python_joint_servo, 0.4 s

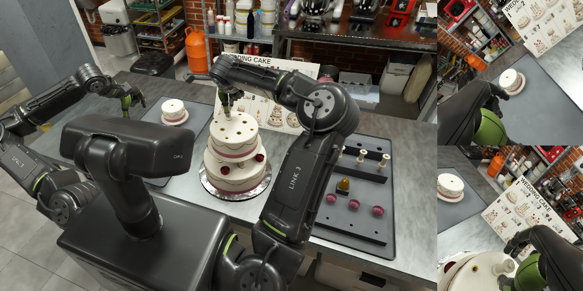R joints 133 11 -114 89 100 -59 60, 517 33 281, 1 -2 -100, 96 27 1, 35, tips 15 21 124, 24 71 126, 6 72 125, -10 41 64, -21 39 57. L joints 143 78 -120 116 86 -75 38, 439 354 244, -1 -1 -100, -100 0 1, 57, tips 15 2 124, 15 -96 126, 6 -44 74, -10 -40 66, -22 -39 59. Torso joints 443. Base. Camera -148 -251 826, 64 32 -70, 38 -92 -7
right.servo_j([2.321, 0.200, -1.993, 1.547, 1.744, -1.030, 1.048])
right.gripper.move(0.035)
right.move_thumb(0.015, 0.021, 0.124)
right.move_index(0.024, 0.071, 0.126)
right.move_middle(0.006, 0.072, 0.125)
right.move_ring(-0.010, 0.041, 0.064)
right.move_little(-0.021, 0.039, 0.057)
left.servo_j([2.488, 1.358, -2.099, 2.028, 1.509, -1.314, 0.667])
left.gripper.move(0.057)
left.move_thumb(0.015, 0.002, 0.124)
left.move_index(0.015, -0.096, 0.126)
left.move_middle(0.006, -0.044, 0.074)
left.move_ring(-0.010, -0.040, 0.066)
left.move_little(-0.022, -0.039, 0.059)
torso.move(0.443)
base.move(0.000, 0.000, 0.000)

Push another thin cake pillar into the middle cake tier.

right.servo_j([2.337, 0.316, -1.983, 1.535, 1.790, -1.056, 0.886])
right.gripper.move(0.036)
right.move_index(0.024, 0.072, 0.125)
right.move_middle(0.007, 0.072, 0.125)
right.move_ring(-0.010, 0.040, 0.066)
right.move_little(-0.022, 0.039, 0.059)
left.servo_j([2.487, 1.355, -2.099, 2.027, 1.509, -1.313, 0.670])
left.move_thumb(0.016, 0.002, 0.124)
left.move_little(-0.021, -0.039, 0.059)
